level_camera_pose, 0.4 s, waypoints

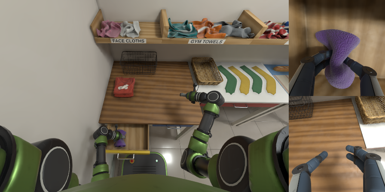R 315 679 452, 2 77 64, 100 0 -2, 46, tips 0 -32 145, 12 31 147, -12 31 147. L -209 947 198, 0 99 10, 100 1 -3, 17, tips 0 19 144, 12 -14 145, -12 -16 145. Base. Head 0 57. Camera 1639, 0 84 54, 100 0 0
R579670363502577564600500498046t500500500i500500500m500500500 L448737300500599510600501497017t500500500i500500500m500500500 B500500500 E500500

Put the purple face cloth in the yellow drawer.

R579670363501577564600500498046 L448738300500600509600501497003t500473486i500520491m500520491
